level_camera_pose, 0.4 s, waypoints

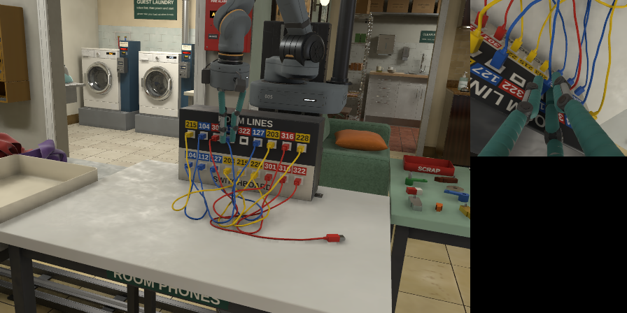R -12 240 1089, -1 99 10, -48 9 -87, 18. Base. Camera 396, 1 26 97, 100 -5 0
R497560522499599510452509413018 B500500500

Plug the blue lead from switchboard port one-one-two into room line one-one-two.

R497559523499599510452508413010
